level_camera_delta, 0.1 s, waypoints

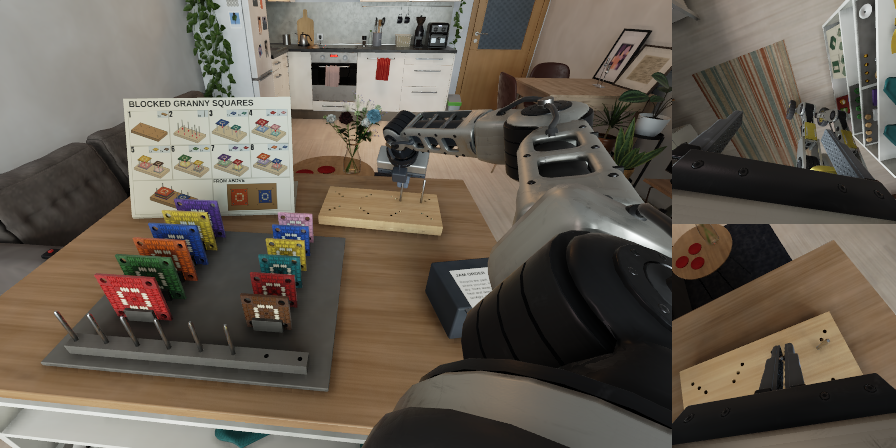R 174 367 733, 20 82 54, 94 0 -34, 5. L -397 207 -204, 0 100 0, 60 0 80, 110. Base. Head -53 34. Camera 448, 0 56 83, 100 0 0

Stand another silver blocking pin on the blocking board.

R500507500500501501495 L501501500 B500500500 E501500
